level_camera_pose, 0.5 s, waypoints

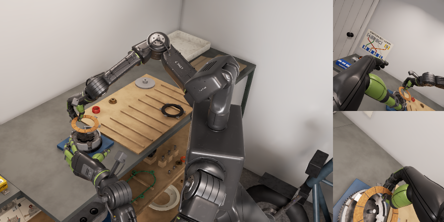R -289 977 1277, -2 100 3, -83 -3 56, 9, tips 14 35 124, 23 58 125, 6 59 125, -10 43 56, -22 42 51. L -172 803 904, -5 24 97, 97 23 -1, 96, tips 15 12 123, 21 -106 124, 4 -106 125, -13 -107 122, -28 -104 102. Base. Camera 1107, 5 58 81, 100 -9 0
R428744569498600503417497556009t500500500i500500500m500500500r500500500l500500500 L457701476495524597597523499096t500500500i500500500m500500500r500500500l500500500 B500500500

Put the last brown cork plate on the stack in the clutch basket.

R427746569498600503417496556000t501515495i499492497m500493497 L457701476495524597597524499096
